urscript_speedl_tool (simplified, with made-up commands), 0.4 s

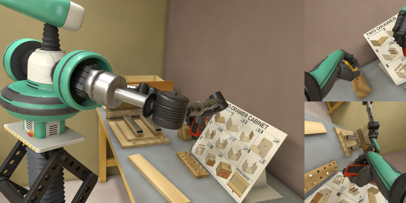R 215 475 1176, 17 90 40, -73 -16 66, 36, tips 14 19 124, 20 69 125, 4 70 125, -13 70 121, -29 65 109. L 172 464 1370, 59 81 0, -78 58 -24, 12, tips 16 -33 125, 24 -61 125, 7 -60 125, -10 -40 66, -21 -39 60. Base. Camera 646, 2 30 95, 100 -5 0

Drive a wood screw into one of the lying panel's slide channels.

right: speedl(in_tool([-0.007, -0.002, -0.016, 0.00, 0.00, 0.00]), a=5)
right: rq_move(200)
right: set_thumb([0.000, 0.000, 0.000])
right: set_index([0.000, 0.000, 0.000])
right: set_middle([0.000, 0.000, 0.000])
right: set_ring([0.000, 0.000, 0.000])
right: set_little([0.000, 0.000, 0.000])
left: speedl(in_tool([0.000, 0.000, 0.000, 0.00, 0.00, 0.00]), a=5)
left: rq_move(222)
left: set_thumb([0.000, 0.000, 0.000])
left: set_index([0.000, 0.000, 0.000])
left: set_middle([0.000, 0.000, 0.000])
left: set_ring([0.000, 0.000, 0.000])
left: set_little([0.000, 0.000, 0.000])
set_base([0.000, 0.000, 0.000])
